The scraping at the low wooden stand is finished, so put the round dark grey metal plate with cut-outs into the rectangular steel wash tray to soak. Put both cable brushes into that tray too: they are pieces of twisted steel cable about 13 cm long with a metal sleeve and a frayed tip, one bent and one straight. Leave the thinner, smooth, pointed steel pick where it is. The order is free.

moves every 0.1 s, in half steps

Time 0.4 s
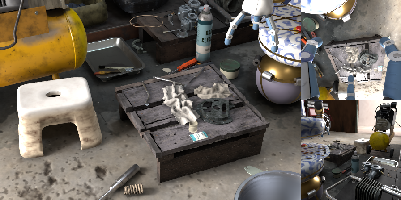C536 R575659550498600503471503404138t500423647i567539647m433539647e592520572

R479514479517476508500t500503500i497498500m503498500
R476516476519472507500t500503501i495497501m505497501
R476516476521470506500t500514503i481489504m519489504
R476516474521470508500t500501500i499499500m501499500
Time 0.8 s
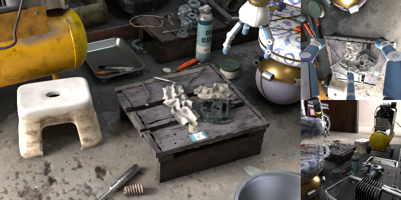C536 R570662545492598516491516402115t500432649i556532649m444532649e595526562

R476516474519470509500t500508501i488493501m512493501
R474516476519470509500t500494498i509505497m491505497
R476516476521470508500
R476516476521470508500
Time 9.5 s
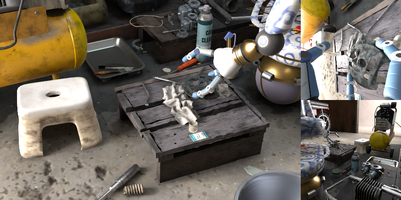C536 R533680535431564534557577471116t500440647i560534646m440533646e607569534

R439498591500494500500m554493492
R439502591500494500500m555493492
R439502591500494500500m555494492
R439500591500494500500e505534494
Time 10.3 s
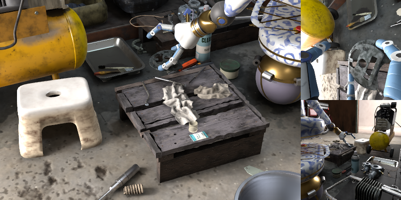C536 R506681574429564528560577477117t500440647i560534646m440535646e597575538

R440506587498494501500
R440504585498492501500i445492492
R440506587500492500500e414492582
R439510589499492498500e421504586
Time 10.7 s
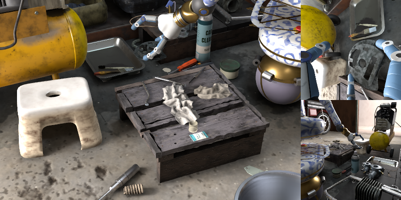C536 R493683592427564525561577480117t500440647i560535646m440535646e575572555

R439514589e430508587
R441518588498494501500e435518592
R442522586498492501500
R442526586500492500500e446524608
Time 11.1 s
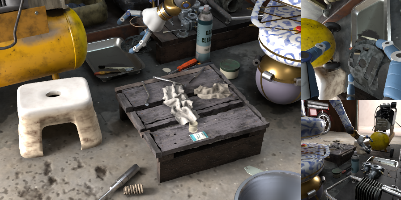C536 R479687611427565521562576482117t500440647i560535646m440535646e561576575

R443532584500492500500e450528625
R445540581498492499500
R446544577498492499500e468536701
R443544575498492501500e496554733
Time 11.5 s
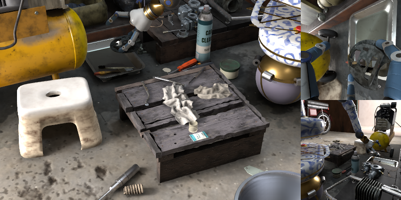C536 R467696629426565518563576485117t500440647i561535646m440535646e552583607

R441538574499492502500e527588711
R442534571497492503500e546606647
R453532566497492503500m554491492e544602577
R469526551e530578524
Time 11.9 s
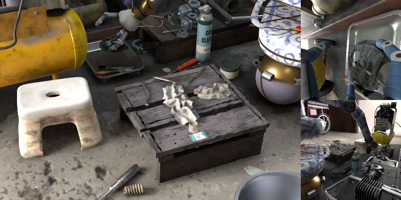C536 R457704644425564515563576488117t500440647i560535646m440535646e559603637

R480520531e520554498
R491510511500498500500
R498502501500498500500
hold
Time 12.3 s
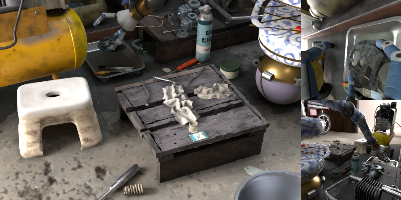C536 R455706647425564514563576488117t500440647i560535646m440535646e561610637

hold
hold
R499500498
R499500496m554490492
hold
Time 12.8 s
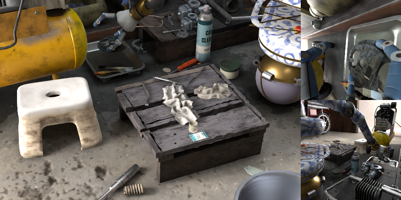C536 R455706647425564514563576488117t500440647i560535646m440535646e561610637

hold
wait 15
R500502500
R500514500e501512502
R500530500e499528502
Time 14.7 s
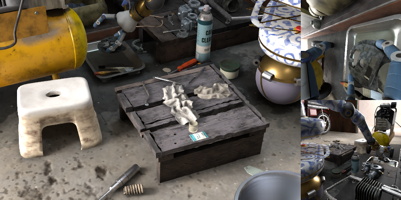C536 R455707646425564514563576488117t500440647i560535646m440535646e561611637

R500542500e499540502
R500542500e501544502
R500536500e501538502
R500522500e498522501
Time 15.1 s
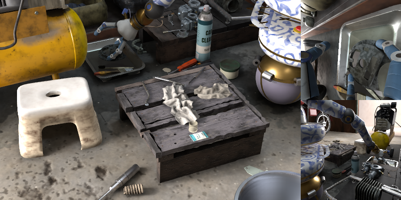C536 R455716646425564514563576488117t500440647i560535646m440535646e561620637

hold
hold
hold
hold
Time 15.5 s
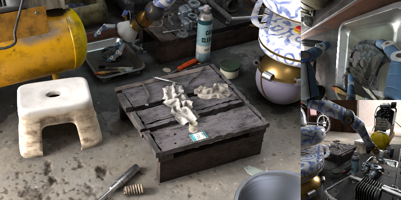C536 R455717646425564514563576488117t500440647i560535646m440535646e561621637

hold
Rm554489492
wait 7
R499506490499490498500e516524518
R494508493500484500500e531544528
R492504507499482504500e527546521
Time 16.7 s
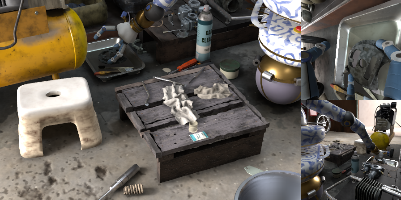C536 R455719645425565510565576492117t500440647i560535646m440535646e564626640

R494512508499482502500e519540494
R500528508499488498500e512550455
R498524501500494500500e513556431
R494504495e511538451
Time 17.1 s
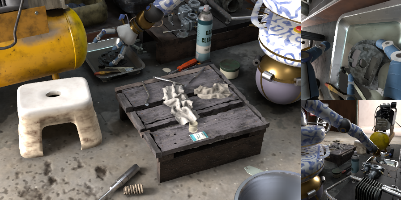C536 R454723646424565502565576498117t500440647i560535646m440535646e567636632

R496498495501500502500m553489492e504514480
hold
hold
hold
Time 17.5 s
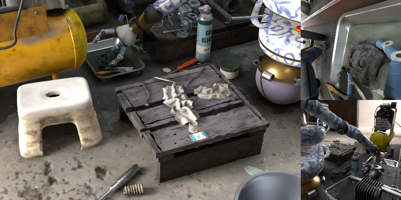C536 R453723646424564503564577498117t500440647i560535646m440535646e568637630

hold
hold
hold
Ri492495501m508495501
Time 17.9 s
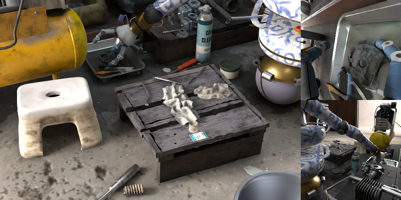C536 R453723645423564503564577498117t500440647i560535646m440535646e568637630

Rt500498500i494496501m506496501
Rt500491501i499500502m501500502
Rt500485501i506505502m494505502
Rt500483500i510507501m490507501
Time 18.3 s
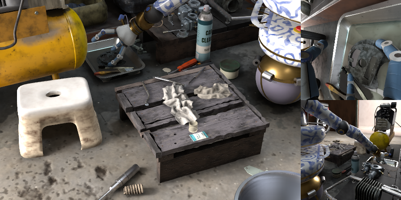C536 R453723646423564503564577498125t500431648i562535647m438535648e568637630

Rt500490499i509506499m491506499
Rt500493499
Ri503503499
Rm498503499
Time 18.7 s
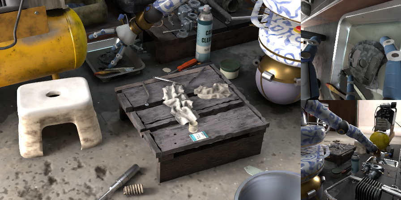C536 R453722646423564503564577498142t500418647i570539647m430539647e568637630

R502502501t500503500i500502499m500502499
R503492503t500509500i494498499m505498499
R499468498t500512499i490496499m510495499e494444585
R496444493t500510500i490495500m510495500e499438588
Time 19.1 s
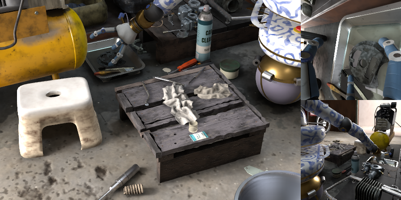C536 R453721646423564503564577498137t500425647i566538647m433538647e567631639

R502424485t500508500i490495500m510495500e500424585
R509410474499498498500t500506500i490494500m510494500e496406576
R521416450500494487500t500505500i490494500m510494500e481388543
R530436426501490477500t500505500i490494500m510494500
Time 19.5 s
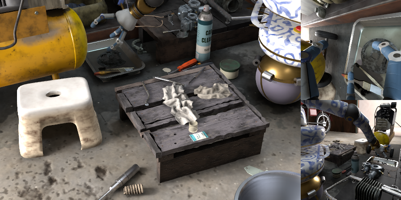C536 R455703640426567502567574499107t500436647i552530647m448530647e565612654

R537450414502490472500t500506500i490494500m510494500
R540460409504492472500t500508500i490494500m510494500e463394446
R541464405505492474500t500509500i490494497m510494497
R540468403503490474500t500509500i490494493m511494493
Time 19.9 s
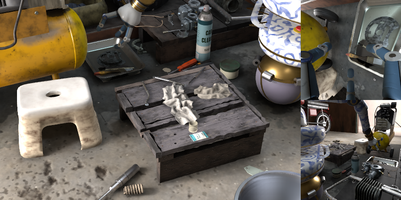C536 R463695623438578500578562504085t500444647i541524647m458524647e558591645

R538472401502490472500t500508500i490494489m511494489
R537476399502492472500t500509499i490494489m511494489e485470448
R538480397503492474500t500511494i490495493m509495493
R539484399503490474500t500512490i492495497m508496497
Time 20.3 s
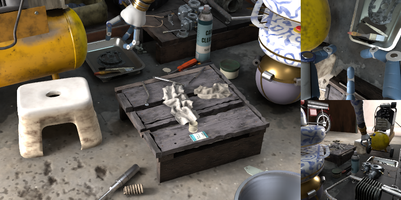C536 R473689599455589498589545512053t500457645i526515634m474515634e555582634

R539488399505490474500t500512488i498499499m502499499
R538492397503492474500t500511491i497498499m503498499
R538496397503492474500t500508496
R539498399503492474500t500506499m502499500
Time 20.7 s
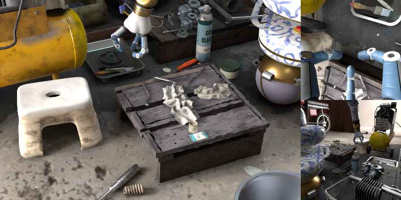C536 R482687577473596498595527519036t500472633i522512633m478513633e553584622

R539498399503492476500t500495503i497499499m503499499
R539500401503492476500t500499500i492495496m508495496
R535500408503492476500t500503499i500500501m500500501
R531500416502492479500i502501501m498501501
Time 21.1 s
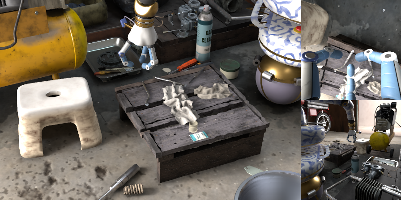C536 R490687558489599499596511524030t500471634i517510631m483510631e552591605

R524500434502494485500
R517500458501496489500
R510500476
hold
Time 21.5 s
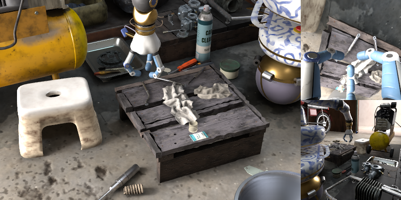C536 R495687546500600500596500528032t500476633i520512632m480512632e554596594

hold
hold
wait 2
R499498502
hold
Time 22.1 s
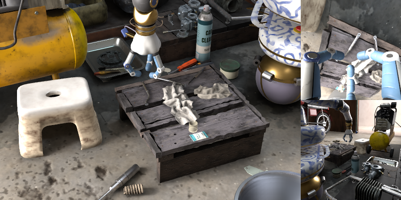C536 R495687546500600500596500528032t500476633i520512632m480512632e554596594

R499500502
hold
hold
R502518499
